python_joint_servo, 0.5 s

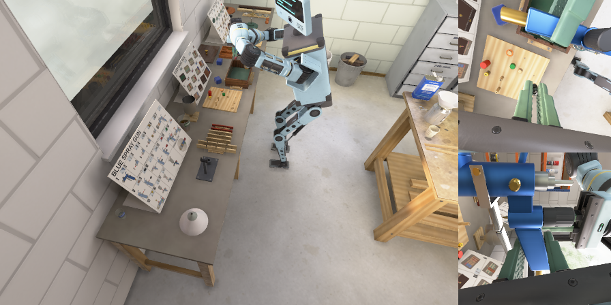R joints 73 44 -52 107 140 -37 6, 491 -47 1097, 8 99 6, -25 -3 97, 28. L joints 134 15 -92 85 110 -95 -14, 493 31 1117, 0 0 -100, -100 -10 0, 8. Torso joints 437. Base. Camera 255 1608 2079, 10 -60 -79, -98 -18 1
right.servo_j([1.267, 0.771, -0.899, 1.870, 2.449, -0.637, 0.107])
right.gripper.move(0.028)
left.servo_j([2.336, 0.261, -1.607, 1.479, 1.912, -1.657, -0.245])
left.gripper.move(0.008)
torso.move(0.437)
base.move(0.000, 0.000, 0.000)

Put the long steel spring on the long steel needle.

right.servo_j([1.264, 0.771, -0.901, 1.870, 2.452, -0.636, 0.111])
right.gripper.move(0.000)
left.servo_j([2.451, 0.096, -1.492, 1.377, 2.016, -1.774, -0.284])
left.gripper.move(0.006)
torso.move(0.439)
